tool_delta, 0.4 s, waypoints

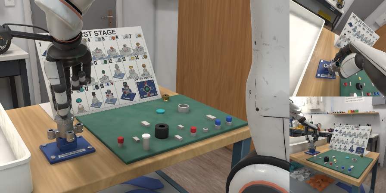R -207 281 745, 0 100 0, -25 0 97, 28, tips 21 42 176, 34 91 178, 9 92 178, -14 57 94, -30 55 84. Base. Camera 406, 0 32 95, 100 0 0

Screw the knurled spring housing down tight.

R500501500499501526481t502520494i498491497m500491497r500500496l501501495 B500500500
